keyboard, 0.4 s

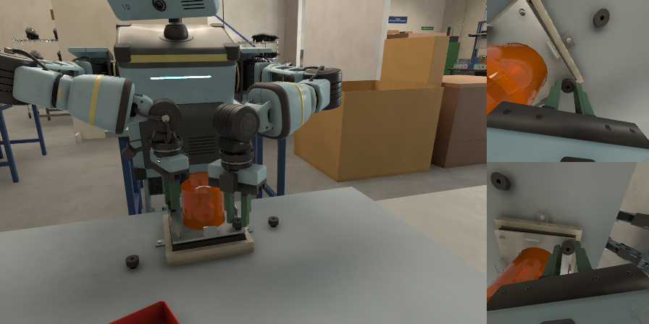R -174 331 709, 0 100 0, -59 0 81, 25. L -16 332 621, 0 100 0, 89 0 -46, 24. Base. Camera 404, 0 31 95, 100 1 0

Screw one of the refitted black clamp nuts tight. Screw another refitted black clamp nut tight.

R> z15 L> z15
